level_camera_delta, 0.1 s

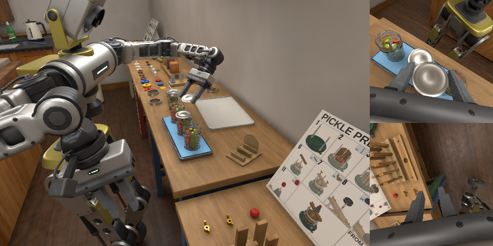R -125 352 303, 29 96 -4, -94 28 -20, 28. L -1 398 895, -57 68 -46, -63 0 78, 65. Base. Camera 1413, -2 50 87, 100 3 0

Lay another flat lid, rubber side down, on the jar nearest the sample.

R500500500500500500500 L464510532488500515497 B500500500
